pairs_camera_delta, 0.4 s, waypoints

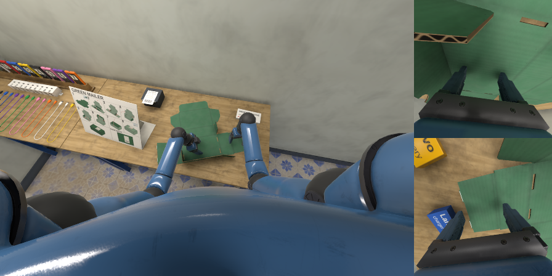R 191 11 938, -3 45 89, -98 15 -11, 86. L -49 57 930, 41 33 85, -18 -88 43, 71. Base. Camera 879, 0 -44 -90

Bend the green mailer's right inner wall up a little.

R: position x=+0 y=+7 z=+21 rotation rx=-0.2 ry=+0.1 rz=+0.4 grip=-5 | L: position x=+1 y=+4 z=+7 rotation rx=-0.3 ry=-0.2 rz=-0.2 grip=+1 | base forward=+0 left=+0 turn_left=+0.0
